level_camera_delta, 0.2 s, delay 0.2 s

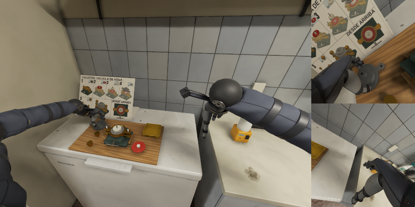R 201 332 379, 0 100 0, 40 0 91, 96, tips 15 -12 123, 21 106 124, 4 106 125, -13 107 122, -28 104 102. L -364 521 615, 1 100 0, -19 0 -98, 55, tips 15 -11 124, 24 -81 125, 6 -81 125, -10 -43 56, -22 -42 51. Base. Camera 554, 0 52 86, 100 0 0

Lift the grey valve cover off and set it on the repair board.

R500500500 L500495500500500500509t500505500i500495500m500495500r500501500l500500500 B500500500
